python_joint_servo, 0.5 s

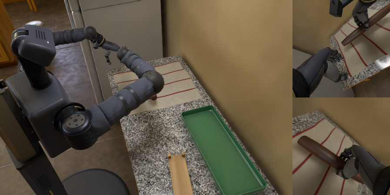R joints 94 2 -97 83 -121 93 -75, 573 56 866, 0 0 -100, 92 -40 0, 37, tips 14 20 124, 21 71 125, 4 72 126, -12 71 122, -27 67 109. L joints 81 72 -75 115 79 -62 19, 518 279 908, 0 0 -100, -90 44 0, 50, tips 15 -14 124, 21 -79 125, 4 -79 125, -12 -80 122, -28 -82 109. Torso joints 575. Base. Camera -79 -853 1723, 43 62 -66, 78 -63 -8
right.servo_j([1.642, 0.037, -1.701, 1.453, -2.111, 1.624, -1.302])
right.gripper.move(0.037)
right.move_thumb(0.014, 0.020, 0.124)
right.move_index(0.021, 0.071, 0.125)
right.move_middle(0.004, 0.072, 0.126)
right.move_ring(-0.012, 0.071, 0.122)
right.move_little(-0.027, 0.067, 0.109)
left.servo_j([1.419, 1.250, -1.303, 2.005, 1.380, -1.085, 0.329])
left.gripper.move(0.050)
left.move_thumb(0.015, -0.014, 0.124)
left.move_index(0.021, -0.079, 0.125)
left.move_middle(0.004, -0.079, 0.125)
left.move_ring(-0.012, -0.080, 0.122)
left.move_little(-0.028, -0.082, 0.109)
torso.move(0.575)
base.move(0.000, 0.000, 0.000)

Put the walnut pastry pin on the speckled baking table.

right.servo_j([1.581, -0.022, -1.749, 1.416, -2.154, 1.588, -1.256])
right.gripper.move(0.022)
right.move_thumb(0.015, 0.051, 0.114)
right.move_index(0.020, 0.054, 0.121)
right.move_middle(0.004, 0.063, 0.122)
right.move_ring(-0.012, 0.065, 0.121)
left.move_index(0.021, -0.080, 0.125)
left.move_little(-0.027, -0.082, 0.109)
